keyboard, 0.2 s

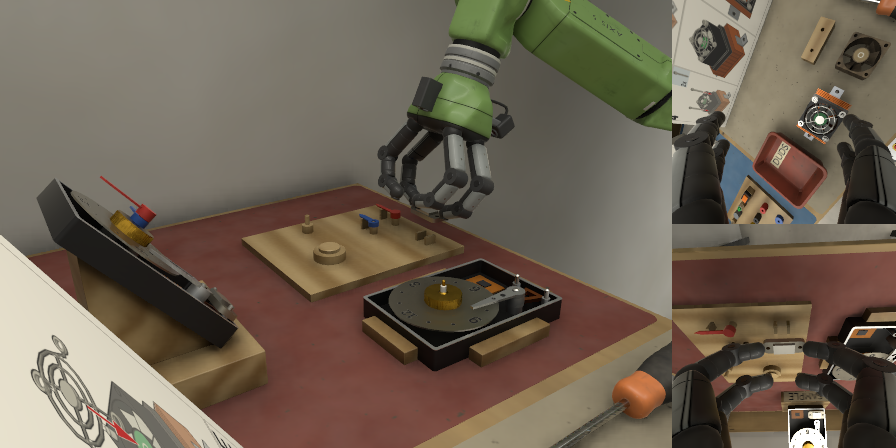R 83 221 592, -36 91 -22, 52 0 -86, 37, tips 18 -26 131, 18 27 132, -18 19 129, -18 -20 129. L 309 126 113, -39 90 -20, 47 38 79, 126, tips 18 74 147, 18 -74 147, -18 -74 147, -18 74 147. Camera 273, -1 37 93, 100 3 0

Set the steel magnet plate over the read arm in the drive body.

R> d1 r1 s1 x15 index 0 1 0 middle 0 1 0 ring 0 -1 0
